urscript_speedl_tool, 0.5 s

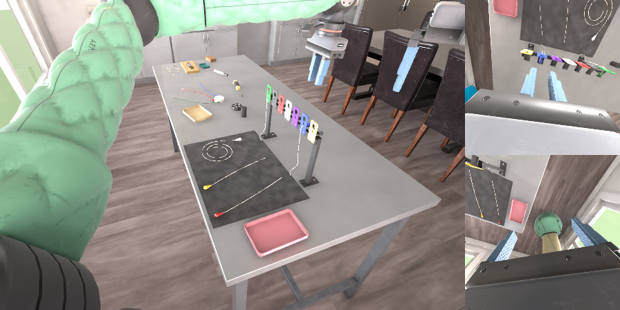R 340 169 377, 0 100 0, 84 0 -54, 110. L 246 276 710, -8 100 -3, -35 0 94, 24. Camera 656, 0 62 78, 100 1 0

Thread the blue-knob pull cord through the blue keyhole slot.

halt
